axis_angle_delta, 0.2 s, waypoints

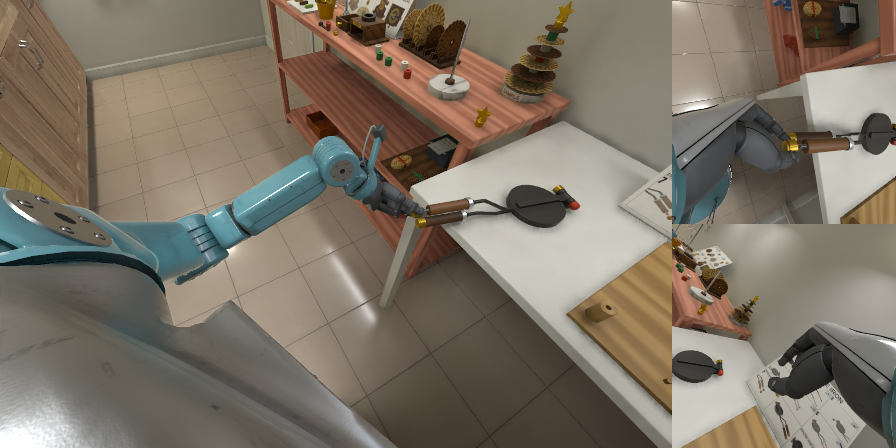R 624 -240 290, 49 11 -87, 84 19 50, 12, tips 15 28 124, 15 67 126, 6 44 74. L 544 151 65, 35 -88 -31, -29 -42 86, 8, tips 15 -31 124, 16 -63 126, 6 -45 63. Base. Head 38 52. Camera 140 46 521, 48 38 -79, 62 -79 0

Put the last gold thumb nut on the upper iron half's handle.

right position: 0.0 0.0 0.0; gripper: 1.2; thumb: 0.0 0.0 0.1; index: 0.1 0.0 0.0; middle: 0.0 0.0 0.0
left position: 0.3 -0.2 0.0; rotation: -0.56 -0.43 -0.71 0.7; gripper: 0.0; thumb: 0.1 -0.9 -0.2; index: 0.1 1.0 -0.3; middle: 0.0 0.0 0.0
base: 0.0 0.0 0.0
head: 0.1 0.0
